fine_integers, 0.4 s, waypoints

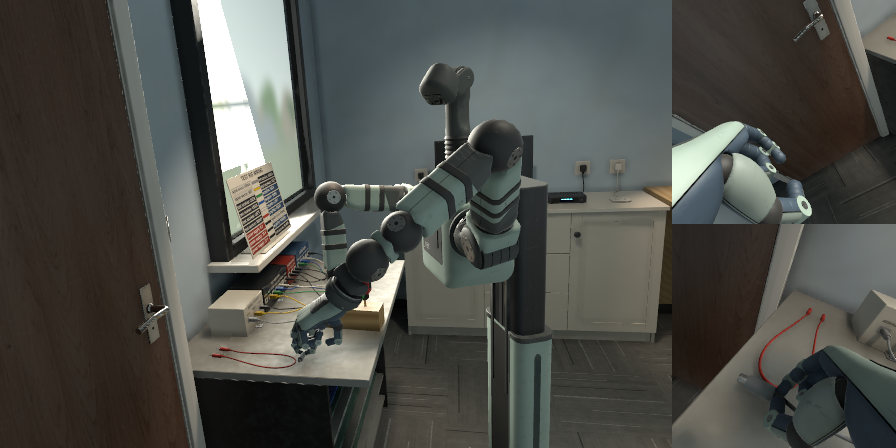R 493 -107 21, 22 43 -87, 88 -47 -1, 0, tips 14 30 91, 16 44 92, 5 37 53, -8 36 47. L 477 382 306, -3 -17 -99, -99 16 0, 13, tips 14 -21 91, 14 -58 92, 6 -37 62, -8 -34 56. Base. Camera 531 1187 739, -12 -96 -25, -99 15 -8
49296,-10729,2125,-24091,-14426,-6211,0,1418,2988,9064,1576,4399,9201,538,3730,5322,-840,3600,4672,47742,38231,30552,19446,-22922,1658,1346,1417,-2125,9064,1414,-5764,9160,552,-3699,6242,-812,-3390,5577,0,0,0

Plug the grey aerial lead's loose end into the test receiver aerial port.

52633,-13705,3631,-28072,-7501,-7187,52,1511,3794,8672,1687,3703,8798,538,3829,5230,-838,3603,4663,47750,38260,30571,19453,-22929,1666,1406,1418,-2118,9065,1402,-5755,9161,553,-3642,6167,-892,-3386,5634,-12,-9,-3
